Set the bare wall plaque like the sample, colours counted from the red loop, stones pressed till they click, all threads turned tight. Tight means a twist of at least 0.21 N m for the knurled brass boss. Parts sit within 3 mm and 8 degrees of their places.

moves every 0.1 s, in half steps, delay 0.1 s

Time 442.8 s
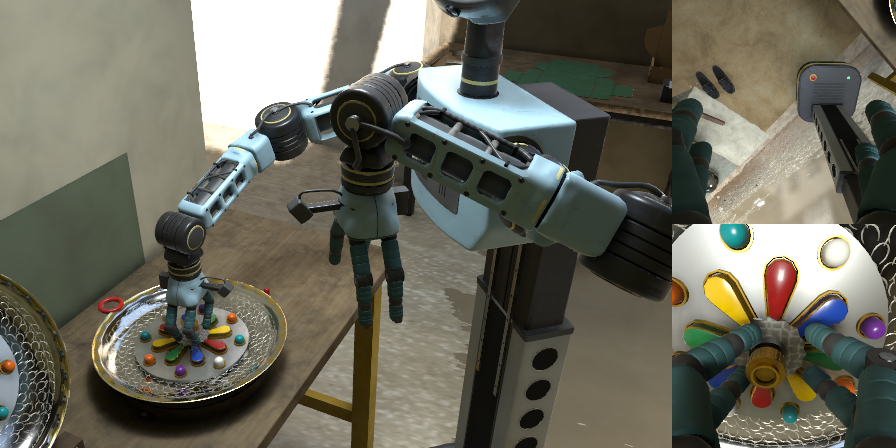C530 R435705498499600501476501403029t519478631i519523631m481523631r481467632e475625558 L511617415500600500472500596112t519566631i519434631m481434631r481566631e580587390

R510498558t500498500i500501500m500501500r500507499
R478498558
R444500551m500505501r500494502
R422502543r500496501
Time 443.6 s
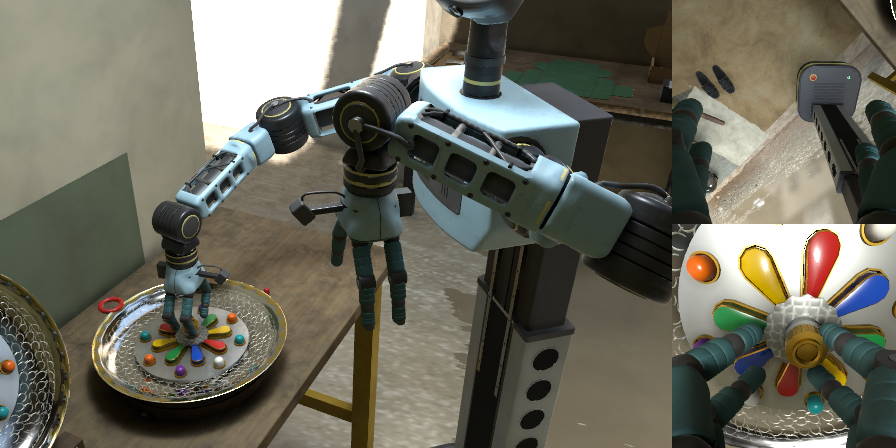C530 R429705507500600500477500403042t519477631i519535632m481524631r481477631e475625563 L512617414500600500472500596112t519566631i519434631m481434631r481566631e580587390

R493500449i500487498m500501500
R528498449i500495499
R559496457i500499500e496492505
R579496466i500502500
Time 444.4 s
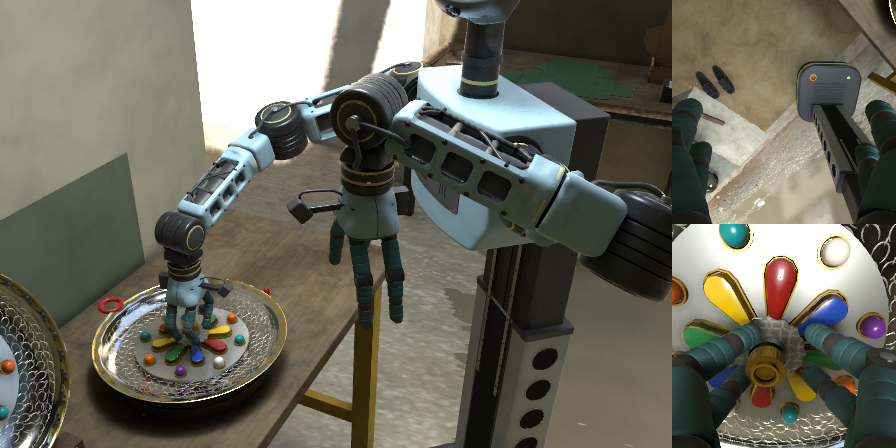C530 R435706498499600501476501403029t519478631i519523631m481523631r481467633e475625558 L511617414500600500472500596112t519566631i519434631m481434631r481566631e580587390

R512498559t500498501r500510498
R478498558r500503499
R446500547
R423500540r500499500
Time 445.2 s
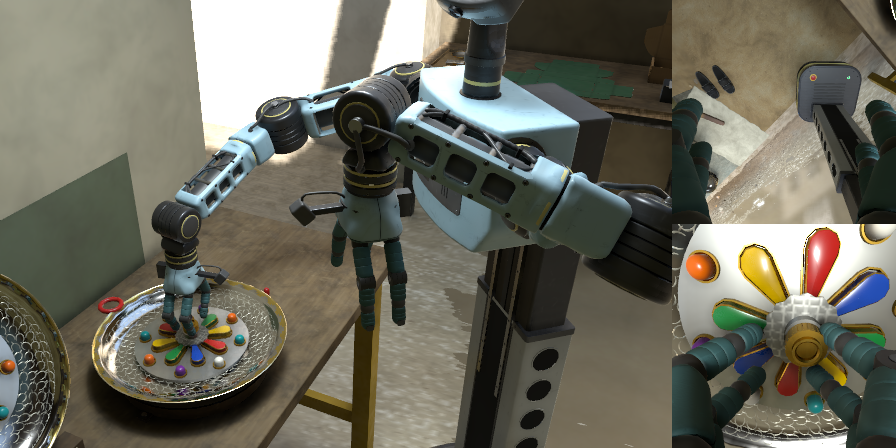C530 R428705507500600500477500403042t519477631i519535632m481523631r481478631e475625563 L512617414500600500472500596112t519566631i519434631m481434631r481566631e580587390

R495500448i500487498m500502500
R528498449i500495500
R557496461i500499500e495490507
R570496477i500502500m500502500
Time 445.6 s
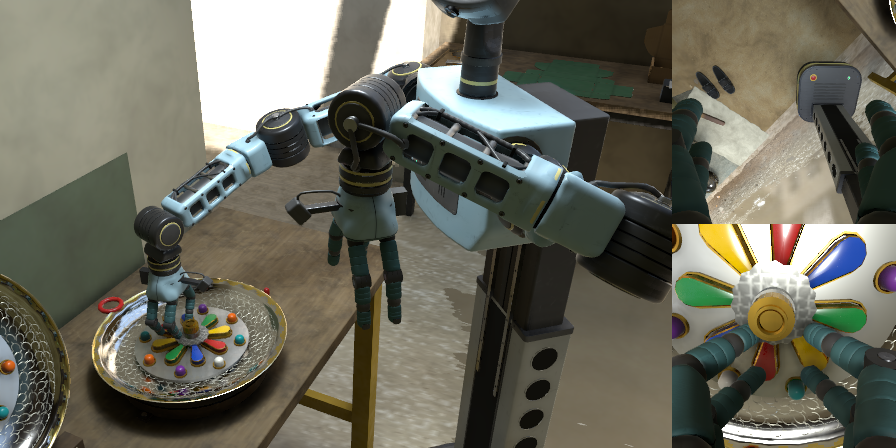C530 R424706502500600501475501403031t518474632i519521631m481521631r481478631e477627552 L511617414500600500472500596112t519566631i519434631m481434631r481566631e580587390

R553498502t501510498
R524500525t500511498
R507500531t500504499
Rt500499500
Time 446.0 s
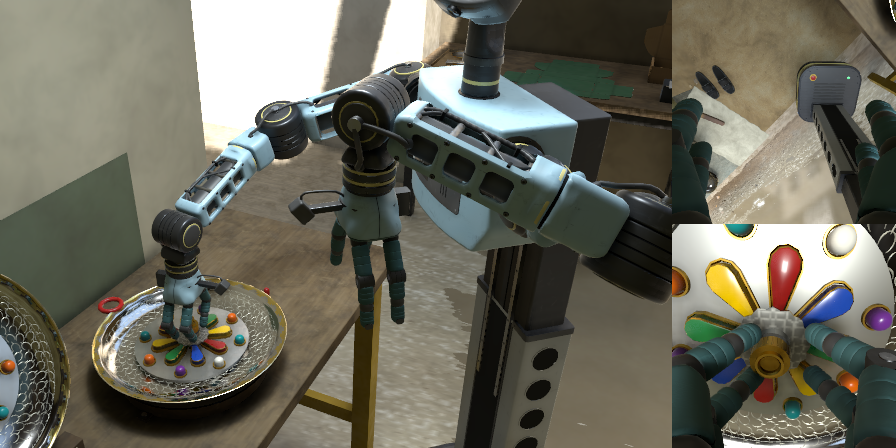C530 R432705500499600501476500403029t519478631i519523631m481523631r481477631e475625558 L512617414500600500472500596112t519566631i519434631m481434631r481566631e580587390

hold
hold
hold
hold
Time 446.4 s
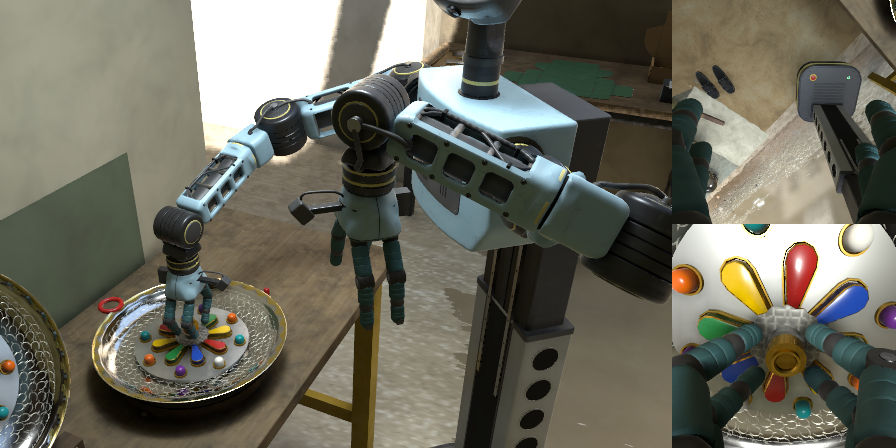C530 R432705502500600500476500403030t519477631i519523631m481523631r481477631e474625561 L512617414500600500472500596112t519566631i519434631m481434631r481566631e580587390

R522500488
R543500479
R556498495
R552498521
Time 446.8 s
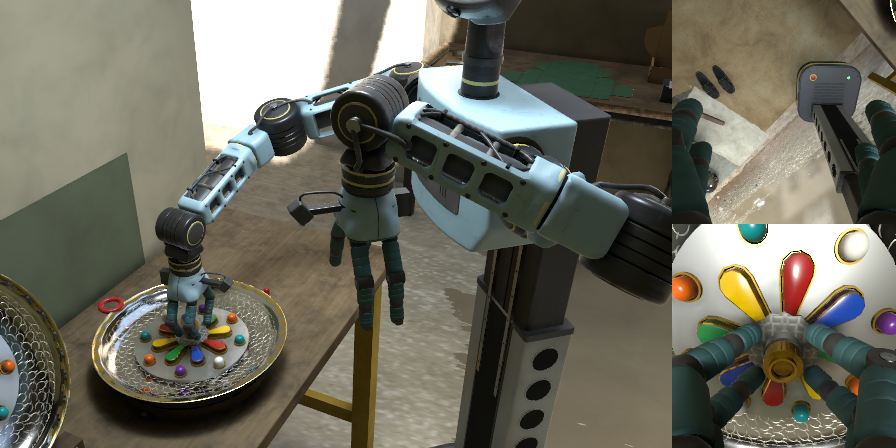C530 R434705501500600500475500403030t519477631i519523631m481523631r481477631e474625561 L512617414500600500472500596112t519566631i519434631m481434631r481566631e580587390

R522498541r500501500
R487498547
R452500543m500496500
R427500539m500490499
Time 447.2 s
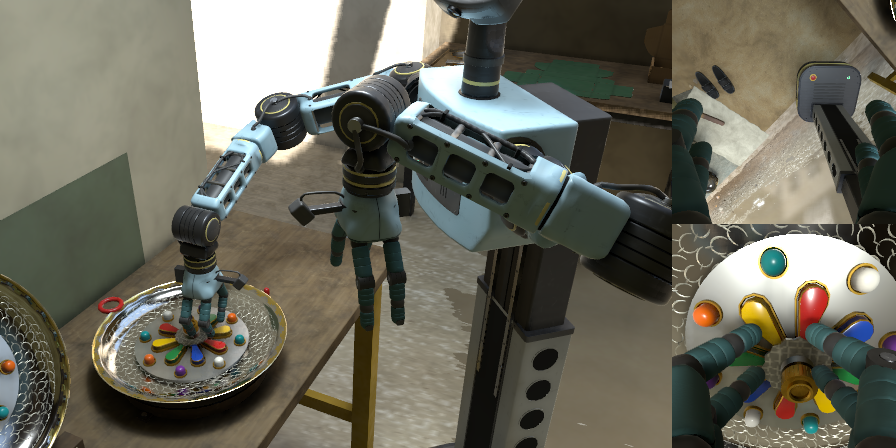C530 R439705504500600500476500403030t519477631i519523631m481532632r481477631e474624568 L512617414500600500472500596112t519566631i519434631m481434631r481566631e580587390

R419502527m500483498
R424500510m500481497
R432498487
R455502462i500486498m500499500
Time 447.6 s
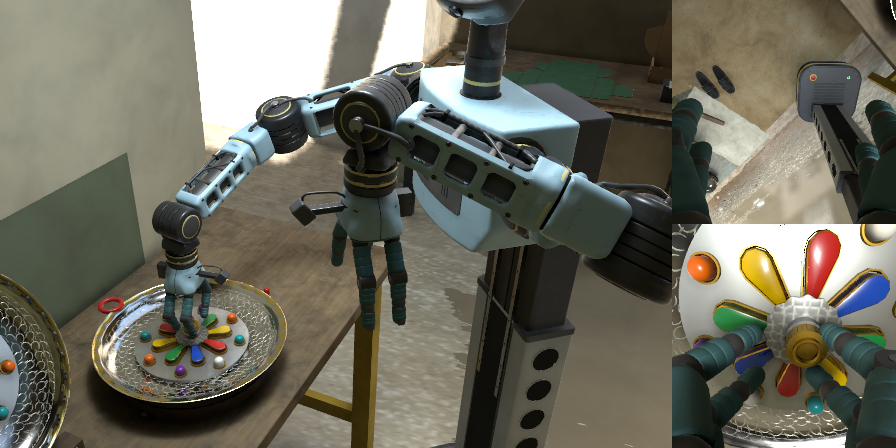C530 R429705507500600500477500403042t519477631i519535632m481522631r481477631e474625563 L512617414500600500472500596112t519566631i519434631m481434631r481566631e580587390

R493500449i500487498m500504501
R528498449i500495499
R559496457i500499500e498492506
R579496466i500502500e489486528
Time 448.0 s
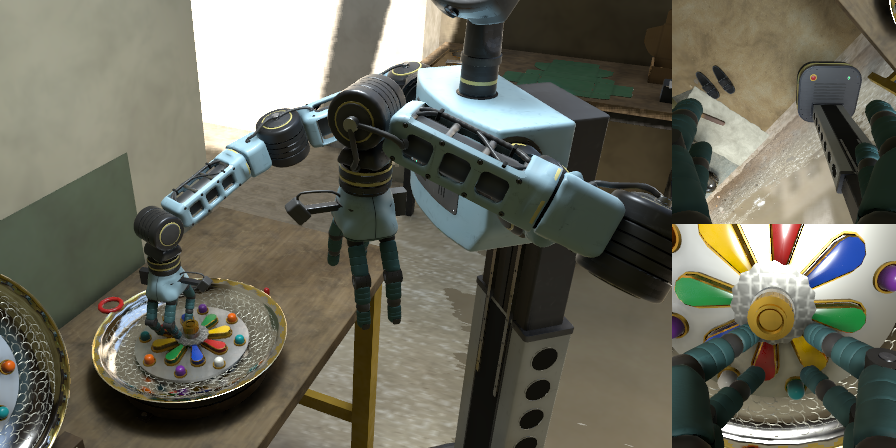C530 R424706502500600501475501403032t518473632i519521630m481521631r481477631e477627552 L511617414500600500472500596112t519566631i519434631m481434631r481566631e580587390

R585498477t501511499i500502501
R578500495t500512498
R570500520t500505499
R547498543t500499500r500512499
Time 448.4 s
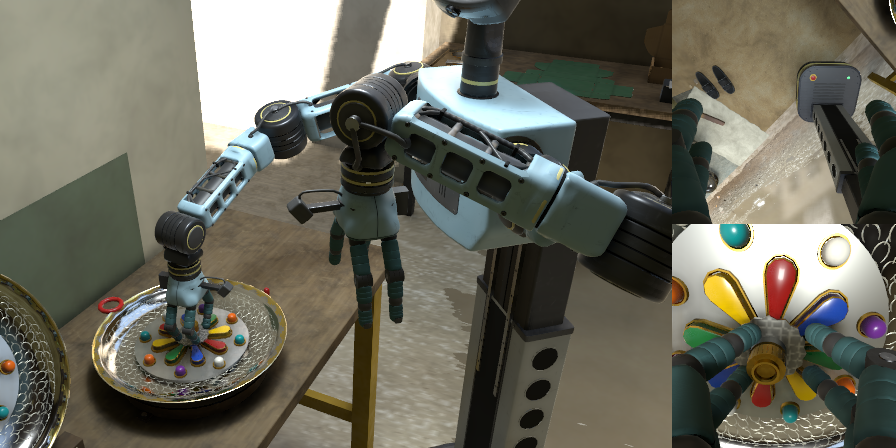C530 R435705498499600501476501403029t519478631i519523631m481523631r481467632e475624558 L511617415500600500472500596112t519566631i519434631m481434631r481566631e580587390

R511498557r500510499
R479500556r500503500
R449500544
R433502531r500498500
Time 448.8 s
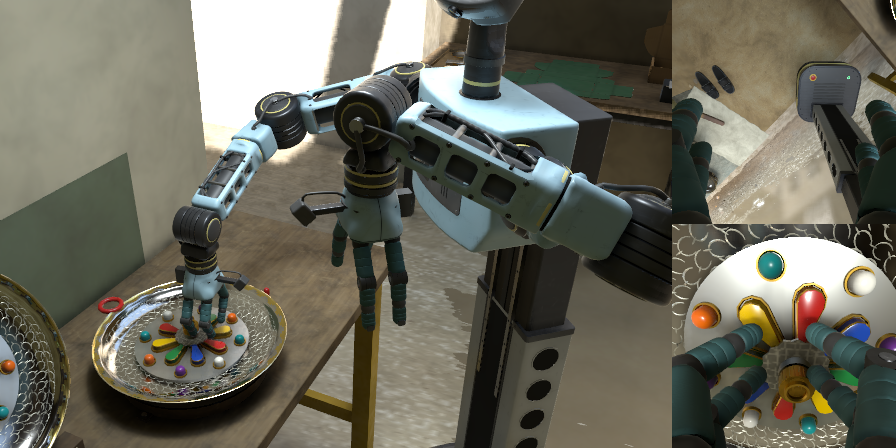C530 R439705503499600500476500403030t519477631i519523631m481529632r481479631e474623567 L512617414500600500472500596112t519566631i519434631m481434631r481566631e580587390

R450502505m500486498
R481500479m500484497
R495496474m500490498
R501498481i500498499m500498500
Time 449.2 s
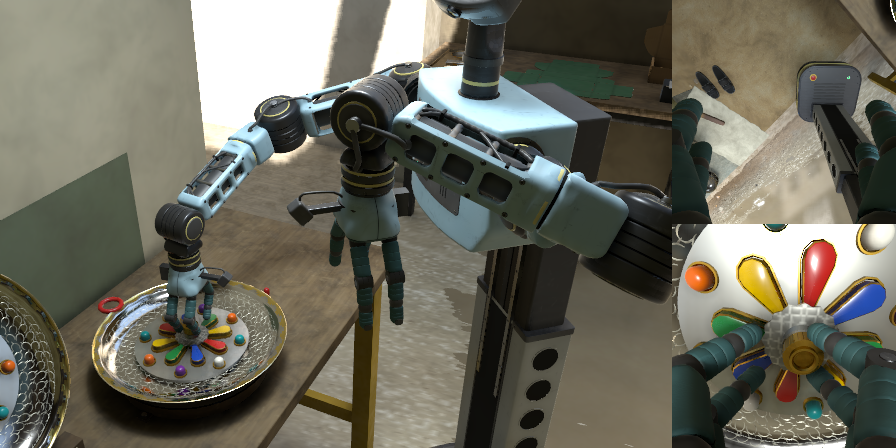C530 R432705505500600500476500403031t519477631i519525632m481524631r481477631e474625564 L512617414500600500472500596112t519566631i519434631m481434631r481566631e580587390

Rm500502501
hold
hold
hold
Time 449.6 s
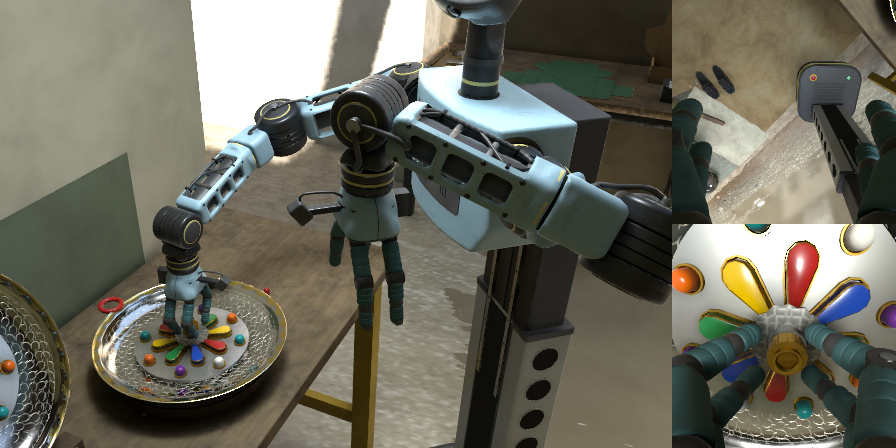C530 R431705503500600501475501403030t519477631i519523631m481522631r481477631e475625561 L511617414500600500472500596112t519566631i519434631m481434631r481566631e580587390

R513498495
R524498488i500501500
R533498499
R531498515e497492529
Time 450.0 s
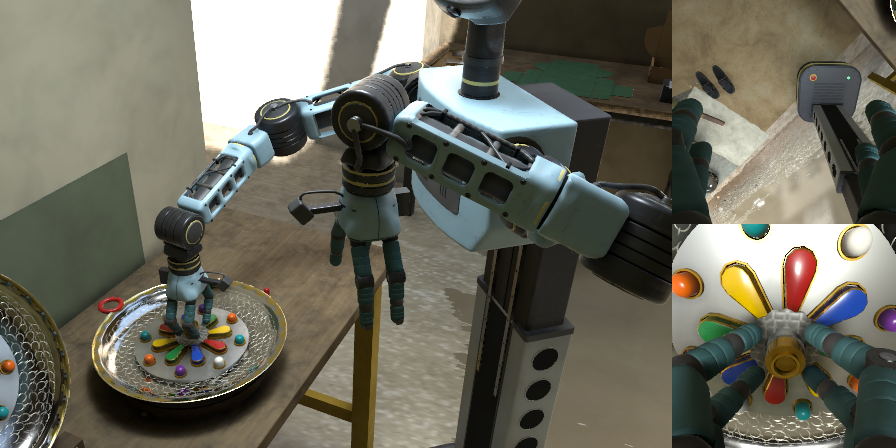C530 R433705502500600500476500403029t519477631i519523631m481522631r481477631e475625561 L512617414500600500472500596112t519566631i519434631m481434631r481566631e580587390

R517500533e495490533
R498500542
R478500538m500495499
R463500532m500490498
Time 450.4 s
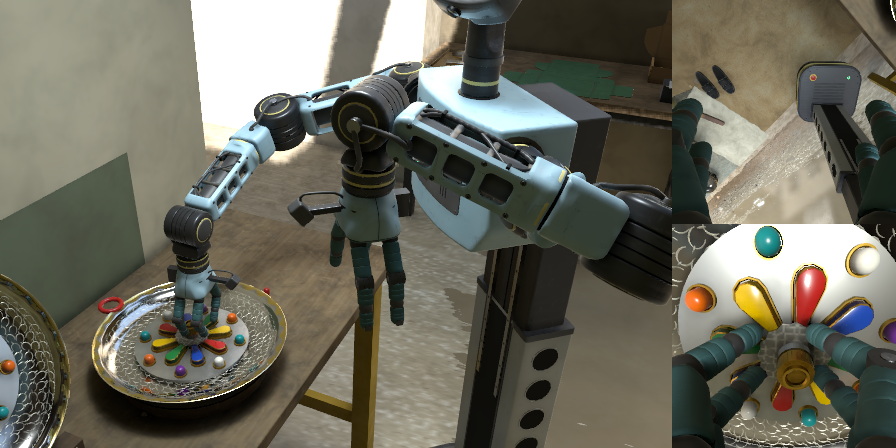C530 R436705504499600500476500403030t519477631i519523631m481531633r481477631e474623566 L512617414500600500472500596112t519566631i519434631m481434631r481566631e580587390

R457500515m500486497
R457500495m500485497
R458498481i500496500m500488497
R467500469i500491499m500498500
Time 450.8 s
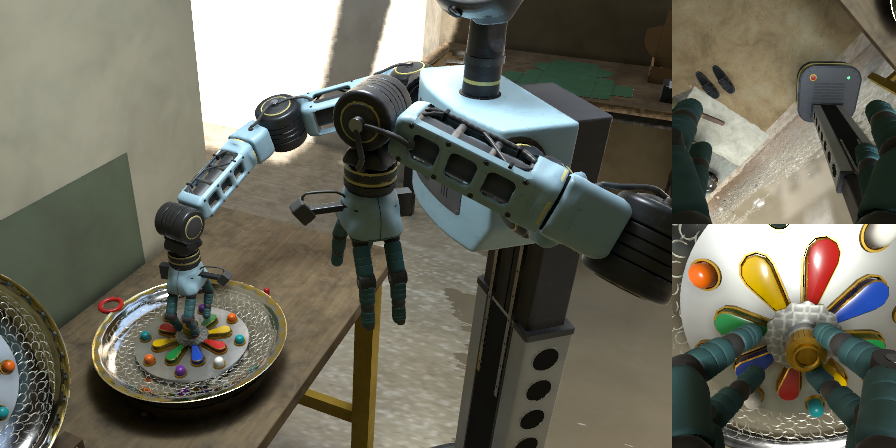C530 R431705506500600500476500403037t519477631i519530632m481523631r481477631e474624564 L512617414500600500472500596112t519566631i519434631m481434631r481566631e580587390

R490500461i500490499m500503501
R513500458i500494499
R532498464i500499500m500504501
R546498472t500505499i500501500
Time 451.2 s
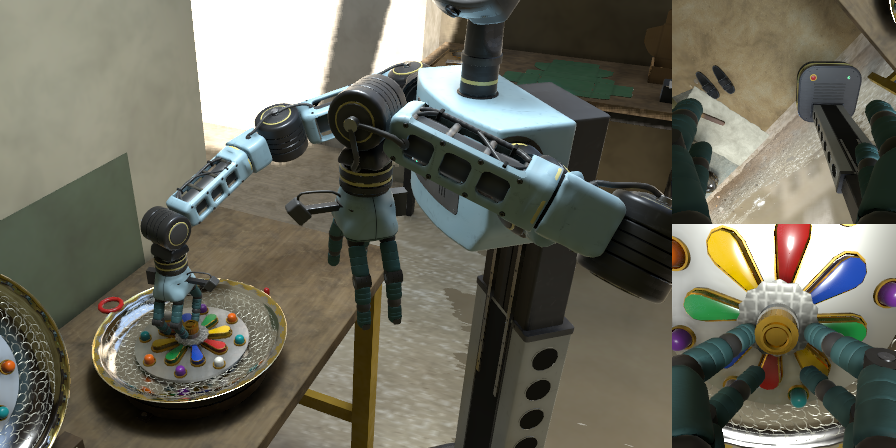C530 R427706501500600501475501403033t519473632i519521631m481521631r481477631e476626555 L511617414500600500472500596112t519566631i519434631m481434631r481566631e579587390

R548498489t500508499i500502500
R546498508t500507499
R544500525t500502500r500503499e491490553
R534498538t500499500r500507499e491488553
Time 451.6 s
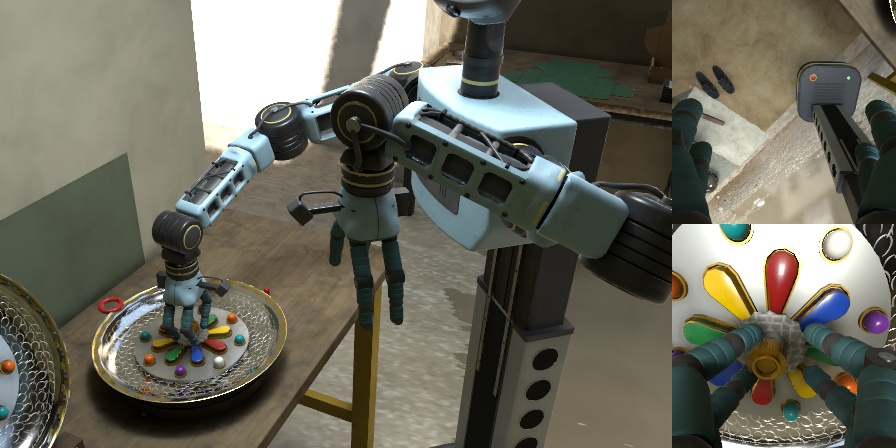C530 R433705499499600501476501403029t519478631i519523631m481523631r481471632e475625558 L511617414500600500472500596112t519566631i519434631m481434631r481566631e580587390

R510496543r500507499
R488498538r500503499
R475500518m500496499r500501500
R470500499m500492499r500499500
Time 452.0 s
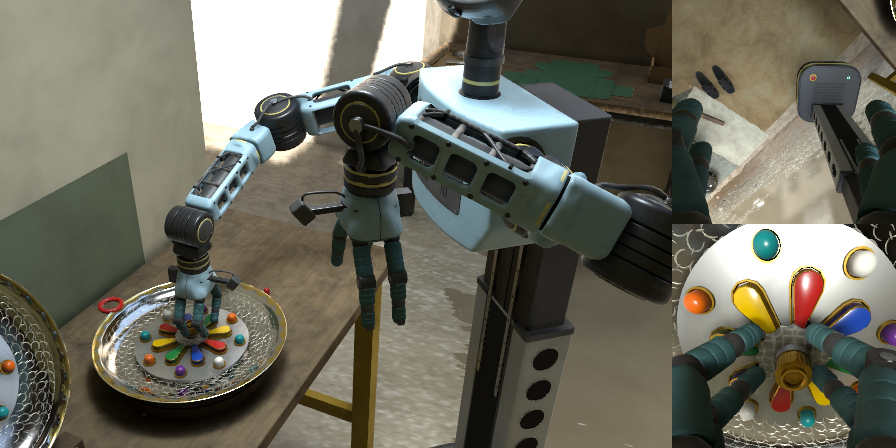C530 R436705503499600500476500403030t519477631i519523631m481530632r481478631e474624565 L512617414500600500472500596112t519566631i519434631m481434631r481566631e580587390

R478500491m500490498
R489498489m500492498
Rm500498499
Rm500501500
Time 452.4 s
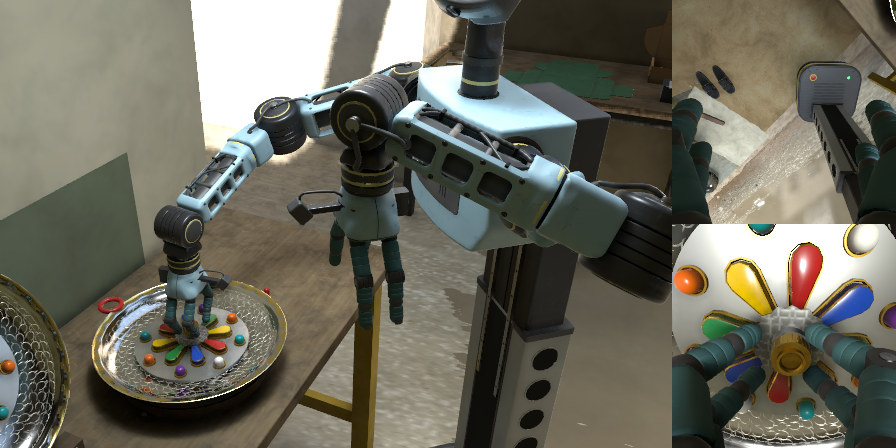C530 R432705503500600500475500403030t519477631i519523631m481522631r481477631e474624562 L511617414500600500472500596112t519566631i519434631m481434631r481566631e580587390

Rm500502501
hold
hold
hold
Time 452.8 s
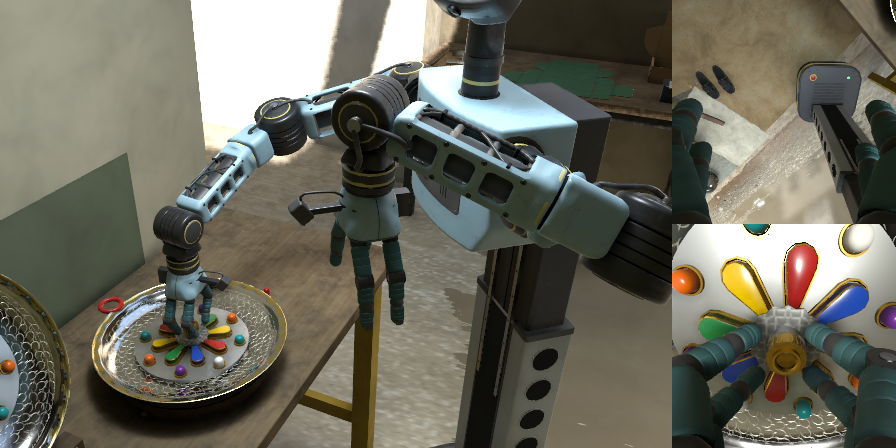C530 R432705503500600501476500403030t519477631i519523631m481523631r481477631e474624561 L512617414500600500472500596112t519566631i519434631m481434631r481566631e580587390

Rt500505500i500495500m500495500r500505500
hold
Rt500505500i500495500m500495500
Rt500505500i500495500m500495500r500505500
Rt500505500i500495500m500495500r500505500
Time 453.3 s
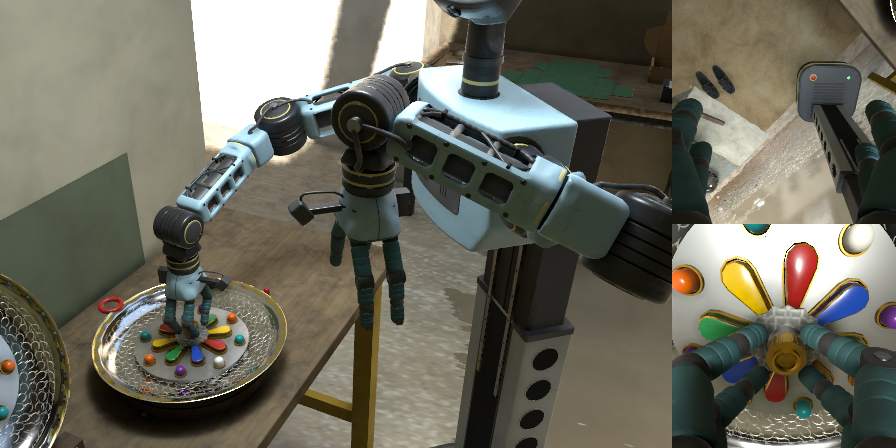C530 R432705502500600501476500403021t519481631i519519631m481519631r481481631e474624561 L512617414500600500472500596112t519566631i519434631m481434631r481566631e580587390

Rt500505500i500495500m500495500r500505500
Rt500505500i500495500m500495500r500505500
Rt500504500i500495500m500499500r500505500
Rt500502499i500497499m500496498r500502499
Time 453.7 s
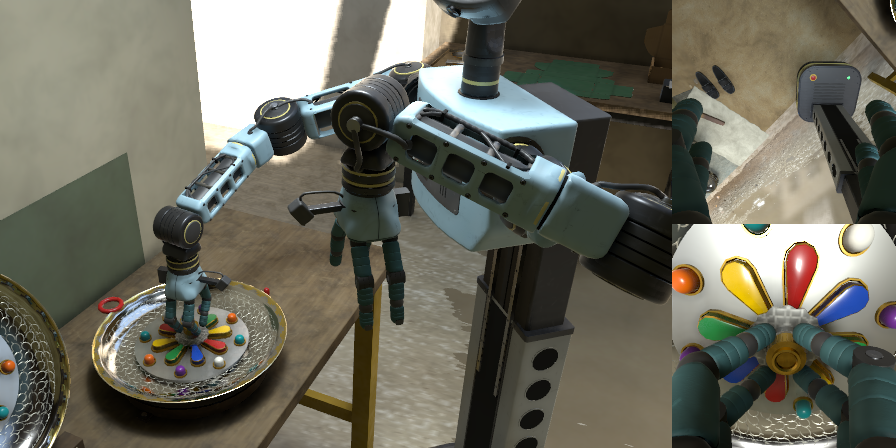C530 R432705502500600500476500403010t519487631i519514631m481514631r481486631e474624561 L512617414500600500472500596112t519566631i519434631m481434631r481566631e580587390

Rt500504498i500492497m500490496r500507497
Rt500507496i500488494m500486494r500511494
Ri500488494m500486494r500512495
Rt500506497i500487494m500486494r500512495
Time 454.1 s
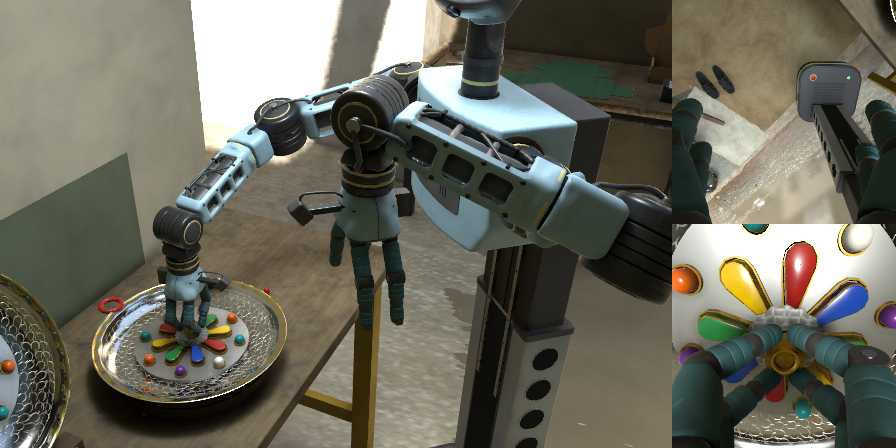C530 R432705502500600500476500403001t519492629i519509630m481510630r481491629e474624561 L512617414500600500472500596112t519566631i519434631m481434631r481566631e580587390

Rt500506498i500487494m500485493r500513494
Rt500504498i500490495m500487494r500511495
Rt500505498i500489494m500486493r500513494
Rt499505497i500488493m500485492r500513493
hold
Ri500488494
Rm500485493
Rt500506498i500487494m500484493r500514494
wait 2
R502498505500516500500t499506497i500486493m500484492r500515493
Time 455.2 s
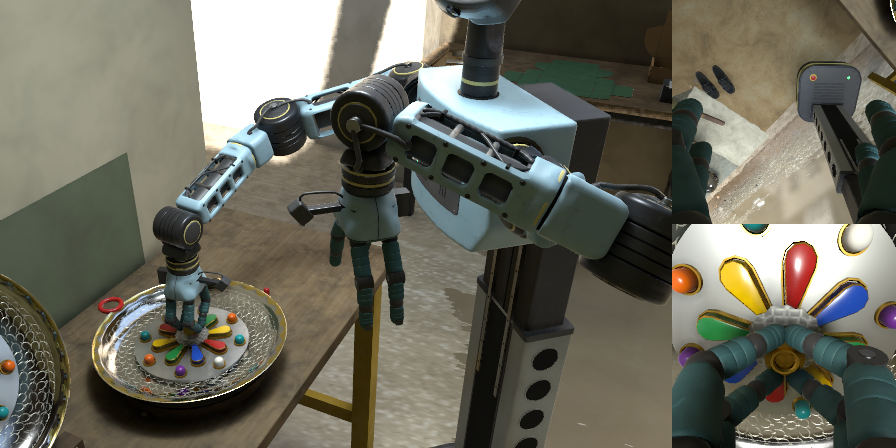C530 R431705502500600500476500403000t519495628i519507629m481509630r481492629e474624561 L512617414500600500472500596112t519566631i519434631m481434631r481566631e580587390

R502498505500532500500t499507497i500485493m500484492
R502498505500546500500
R502498505500552500500
R502498505500554500500
